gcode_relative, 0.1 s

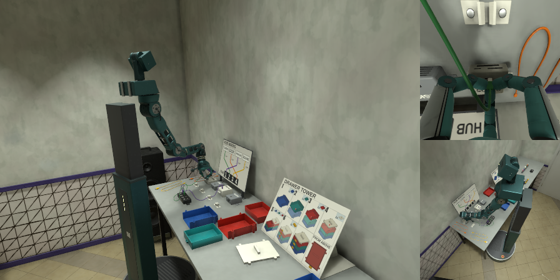R 510 4 37, 30 -4 -95, 73 65 20, 4, tips 0 -13 136, 11 7 136, -4 2 131. Base. Camera -837 -1585 825, 64 73 -23, 74 -67 -6

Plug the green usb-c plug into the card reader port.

G91 G1 X0.9 Y-0.3 Z-2.0 A0.9 B0.4 C0.0 S0.0
M100 (thumb) 0.0 -2.7 1.8
M100 (index) 3.9 1.9 2.9
M100 (middle) -2.8 1.8 1.9
